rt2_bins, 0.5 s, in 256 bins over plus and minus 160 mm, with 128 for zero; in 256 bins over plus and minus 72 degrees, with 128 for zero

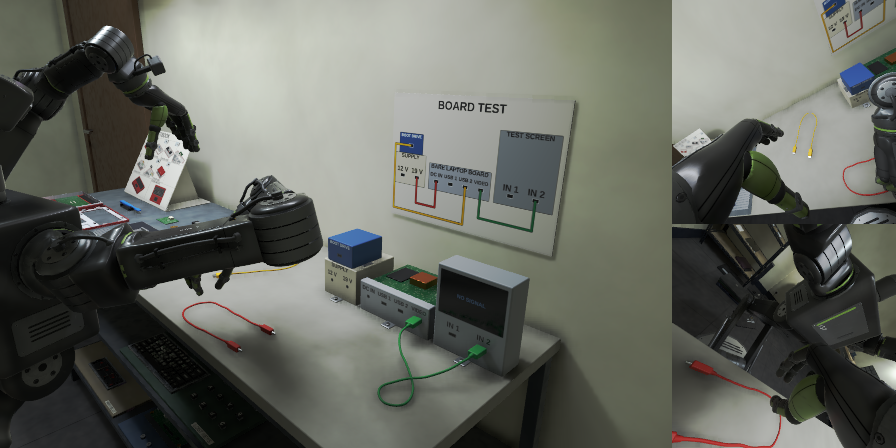R 296 -204 103, 0 31 -95, -92 37 12, 27, tips 15 26 124, 24 68 126, 7 67 125, -10 40 66, -22 39 59. L 355 -68 358, 0 0 -100, -100 0 0, 96, tips 15 12 123, 21 -106 124, 4 -106 125, -13 -107 122, -28 -104 102. Base. Camera -315 -890 521, 81 50 -31, 53 -85 0

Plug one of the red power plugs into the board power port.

0 127 74 138 95 130 146 185 128 128 128 128 128 128 128 128 128 128 128 128 128 128 128 128 128 128 128 128 128 0 128 128 128 128 128 128 128 128 128 128 128 128 128 128 128 128 128 128
